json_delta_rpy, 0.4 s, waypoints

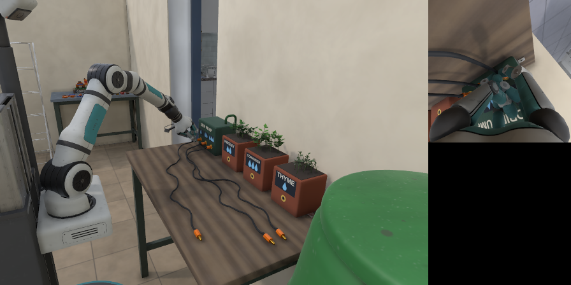R 668 376 850, 61 0 -79, 79 0 61, 22, tips 0 31 90, 9 -3 145, -8 -14 107, 2 -10 124, -9 -3 146. Base. Camera 95 -908 1338, 45 83 -34, 88 -47 2

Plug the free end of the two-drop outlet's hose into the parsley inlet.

{"arm": {"position": {"x": -1.3, "y": -0.1, "z": -1.1}, "rotation": {"roll": -0.1, "pitch": 0.1, "yaw": 0.0}, "grip": 0.19, "thumb": {"thumb_x": 0.0, "thumb_y": -3.4, "thumb_z": 10.7}, "index": {"index_x": 6.0, "index_y": -1.5, "index_z": 1.4}, "middle": {"middle_x": -5.0, "middle_y": -2.8, "middle_z": -14.0}, "ring": {"ring_x": 10.0, "ring_y": -7.8, "ring_z": -17.9}, "little": {"little_x": -5.8, "little_y": -2.2, "little_z": 0.3}}, "base": {"forward": -0.3, "left": 0.0, "turn_left": 0.0}}
